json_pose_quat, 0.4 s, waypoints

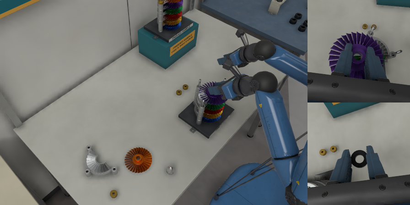R 503 -131 188, 70 -10 -71, -15 -99 0, 31. L 405 92 256, 70 -10 -71, -15 -99 -1, 27. Base. Camera 116 724 1004, 43 -45 -78, -73 -69 -1
{"right": {"position": [0.503, -0.131, 0.188], "rotation": [0.029, 0.922, -0.067, 0.380], "gripper": 0.031}, "left": {"position": [0.405, 0.092, 0.256], "rotation": [0.023, 0.922, -0.069, 0.381], "gripper": 0.027}, "base": [0.000, 0.000, 0.000]}

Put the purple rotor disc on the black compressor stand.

{"right": {"gripper": 0.021}, "left": {"position": [0.385, 0.056, 0.249], "rotation": [0.050, 0.915, -0.122, 0.380], "gripper": 0.000}}
